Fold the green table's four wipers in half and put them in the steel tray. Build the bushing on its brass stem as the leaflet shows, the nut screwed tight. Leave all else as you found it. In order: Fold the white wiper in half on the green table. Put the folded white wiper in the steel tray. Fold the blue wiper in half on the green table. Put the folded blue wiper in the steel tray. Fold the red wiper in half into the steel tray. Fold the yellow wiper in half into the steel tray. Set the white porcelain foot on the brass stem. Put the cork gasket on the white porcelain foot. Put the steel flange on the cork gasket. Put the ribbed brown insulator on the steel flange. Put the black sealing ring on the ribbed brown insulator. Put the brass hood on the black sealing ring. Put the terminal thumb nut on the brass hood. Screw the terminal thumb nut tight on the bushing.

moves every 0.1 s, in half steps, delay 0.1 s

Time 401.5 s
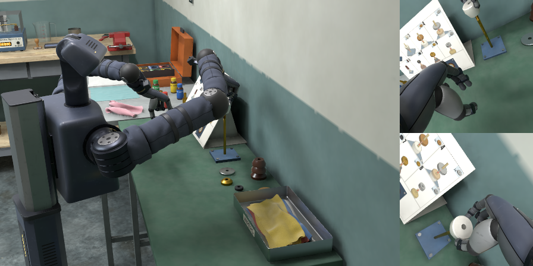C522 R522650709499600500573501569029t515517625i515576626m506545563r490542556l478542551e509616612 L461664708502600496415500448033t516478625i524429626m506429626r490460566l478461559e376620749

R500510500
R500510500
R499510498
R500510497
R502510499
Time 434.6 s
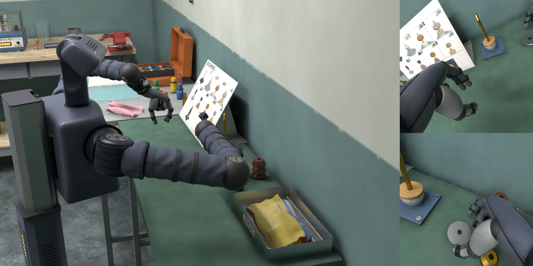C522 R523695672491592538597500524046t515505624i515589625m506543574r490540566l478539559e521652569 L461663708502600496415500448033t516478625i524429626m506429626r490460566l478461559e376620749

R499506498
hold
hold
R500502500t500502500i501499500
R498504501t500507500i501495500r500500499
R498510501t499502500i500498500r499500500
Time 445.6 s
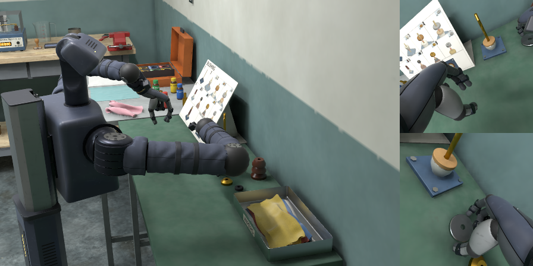C522 R522701673500600500578500562040t515509624i515585625m506543574r490540567l479539560e522647579 L461663708502600496415500448033t516478625i524429626m506429626r490460566l478461559e376620749

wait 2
Ri500495500
Rt500504500i500495500
Rt500499500i500495500
Ri500495500
Ri501495500
Ri501495500
Ri501499500
Rt500504500i501496500m500500499r500500499l500500499
R499506498t500509499i501491499m500500497r500500497l501500497
hold
Rt500509499i501490499m500500497r500500497
Rt500509500m500500497r500500497l501500497
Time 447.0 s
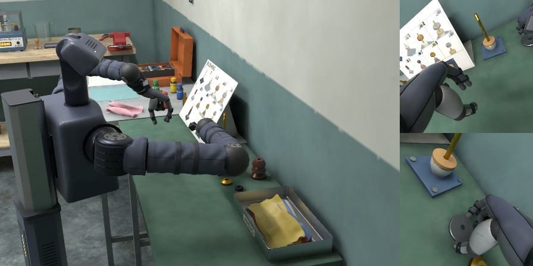C522 R522701673500600500578500562035t515512624i515580625m506543572r490540564l479539557e522647579 L461663708502600496415500448033t516478625i524429626m506429626r490460566l478461559e376620749

Rm500500497r500500497
Ri501490500m500500497r500500497
R499504498i501490499m500500497r500500497l500500498
R499502498
R499498498m500500497r500501497l500500498
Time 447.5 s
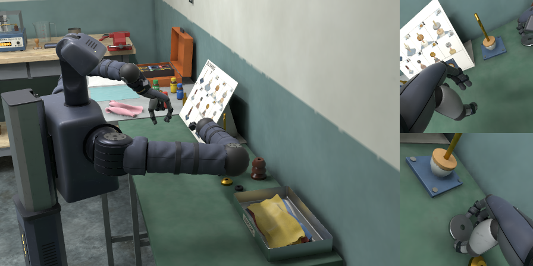C522 R522701673500600500578500562034t515513625i515580625m506543567r490540560l479539554e522647579 L461663708502600496415500448033t516478625i524429626m506429626r490460566l478461559e376620749

R499494498
R500490500
R500486500t501509499m500501498r499501498l500501499
R500488500
R500492500t500508499i500491499
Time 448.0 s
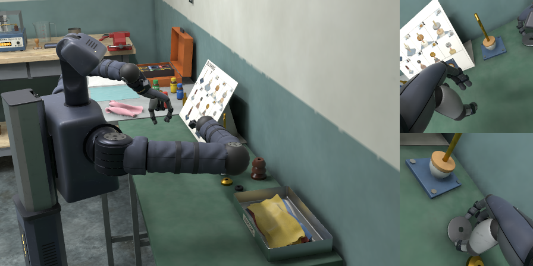C522 R522699673500600500578500562027t515517624i515575625m506544564r490541557l479540552e522646579 L461663708502600496415500448033t516478625i524429626m506429626r490460566l478461559e376620749

R500494500t500506499i500493499m500501499r500502499l500501499
Rt500505500i500495500
Rt500499501i500502502m500499508r500499507l500499506
Rt499501501i499501502m500499512r500498510l501498509
Rt499502501i499499501m500499510r500498509
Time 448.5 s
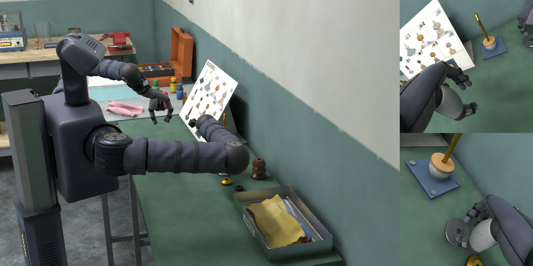C522 R522698673500600500578500562017t515524624i516568625m506544567r490541559l478540554e522645579 L461663708502600496415500448033t516478625i524429626m506429626r490460566l478461559e376620749

Rt500504500i500494500
Rt500505500i500493500
Rt500505500i501494500
Rt500505500i501494500
Rt500504500i501494500
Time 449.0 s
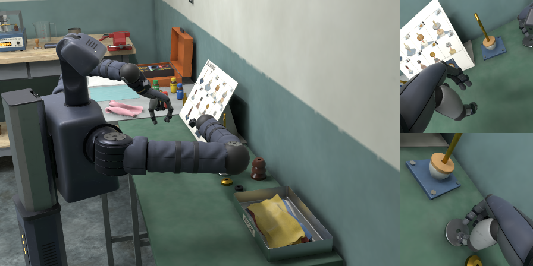C522 R522698673500600500578500562009t515529624i515562626m506543574r490540566l479539560e522645579 L461663708502600496415500448033t516478625i524429626m506429626r490460566l478461559e376620749

Rt500504500i500494500
Rt500504500i501494500
Rt500505500i501494499
Rt500505500
Rt500495500i499511499
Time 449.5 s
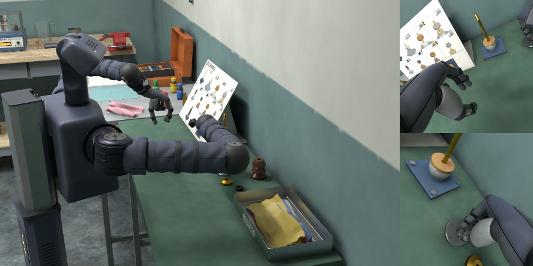C522 R522698673500600500578500562000t515536624i517552626m506544574r490540566l479539560e522645579 L461663708502600496415500448033t516478625i524429626m506429626r490460566l478461559e376620749

Rt500485500i498521500
Rt500476500i498528500
Rt500477500i499524500
hold
hold
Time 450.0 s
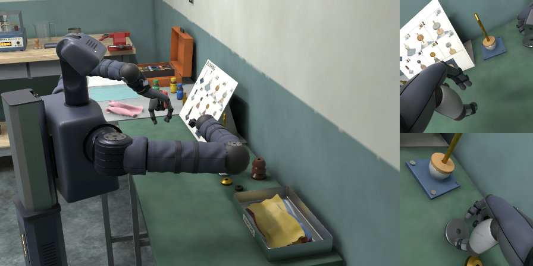C522 R522698673500600500578500562034t515513625i515581625m506544574r490540566l479539560e522645579 L461663708502600496415500448033t516478625i524429626m506429626r490460566l478461559e376620749

hold
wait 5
R499502498
R499504498
R498506497
R498508497
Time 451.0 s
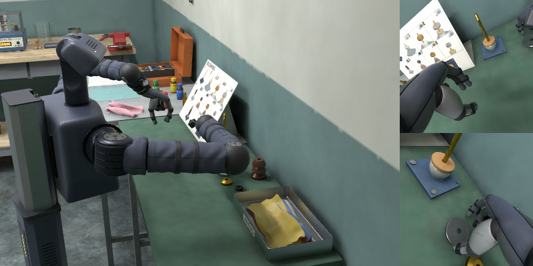C522 R522698673500600500578500562041t515508625i515585625m506544574r490540566l479539560e522646578 L461663708502600496415500448033t516478625i524429626m506429626r490460566l478461559e376620749

R498508497
R498508497
R498506497
R498506497
hold
